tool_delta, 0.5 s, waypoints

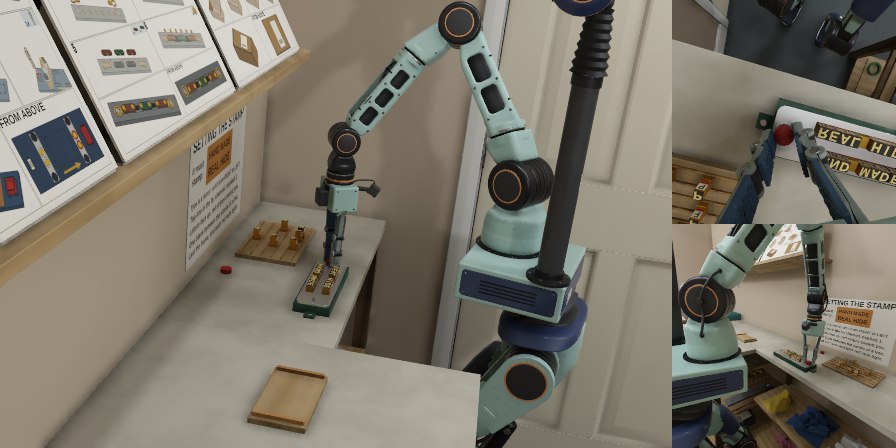R 70 796 1946, 0 100 0, 35 0 -94, 25. Base. Camera 1665, 3 35 94, 100 -10 0

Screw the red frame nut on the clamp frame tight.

R501498500500500636475 B500500500
